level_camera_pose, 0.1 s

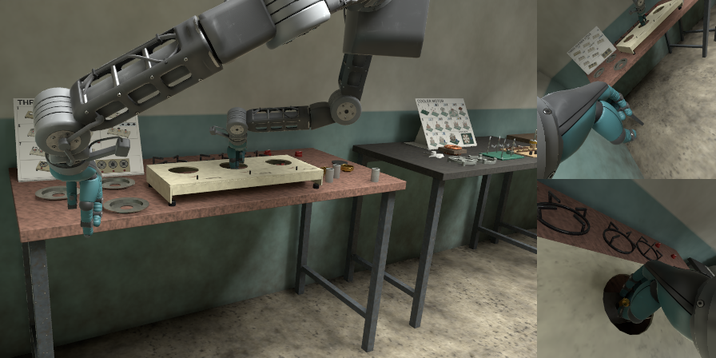R -101 435 1618, 0 100 0, 2 0 100, 17, tips 15 30 124, 24 62 125, 5 62 125, -11 44 56. L -291 312 748, 1 100 0, 23 0 -97, 27, tips 15 -26 125, 24 -68 125, 6 -68 125, -10 -40 66. Base. Camera 490, 2 27 96, 100 -6 0
R475609655500600500502500600017t500500500i500500500m500500500r500500500 L427578437501600500523500403027t500500500i500500500m500500500r500500500 B500500500

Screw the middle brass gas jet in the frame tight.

R475609654500600500499500600018i500501500m500501500r500498505
